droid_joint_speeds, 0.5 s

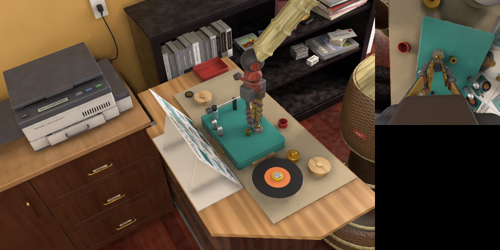R joints 26 18 30 90 1 41 -123, 549 -253 107, 1 0 -100, 99 11 1, 24. Torso joints 269. Camera 1277 581 1207, -33 -63 -71, -81 57 -13

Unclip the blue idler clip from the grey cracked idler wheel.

[0.00, 0.00, 0.00, 0.00, 0.00, 0.00, 0.00, 1.00, 0.000]
